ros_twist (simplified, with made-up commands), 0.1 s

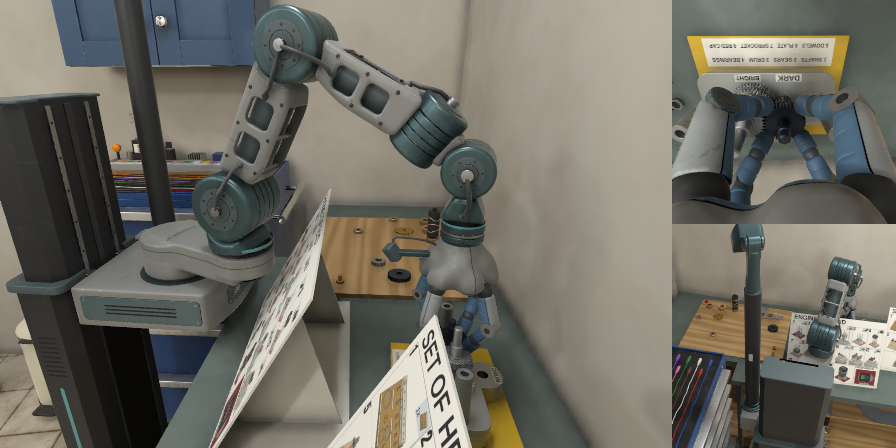R 567 -155 907, 0 0 -100, 71 70 0, 41, tips 0 -29 157, 29 0 157, 0 31 157, -30 0 157. Base. Camera 447 -700 1292, -10 93 -36, 99 11 0

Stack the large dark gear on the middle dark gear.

twist: {linear: {x: 0.000, y: 0.000, z: 0.041}, angular: {x: 0.00, y: 0.00, z: 0.00}}
gripper: {position: 0.044}
thumb: {thumb_x: 0.000, thumb_y: -0.019, thumb_z: 0.001}
index: {index_x: 0.019, index_y: 0.000, index_z: 0.001}
middle: {middle_x: 0.000, middle_y: 0.029, middle_z: 0.002}
ring: {ring_x: -0.029, ring_y: 0.000, ring_z: 0.001}
cmd_vel: {linear: {x: 0.000, y: 0.000}, angular: {z: 0.00}}
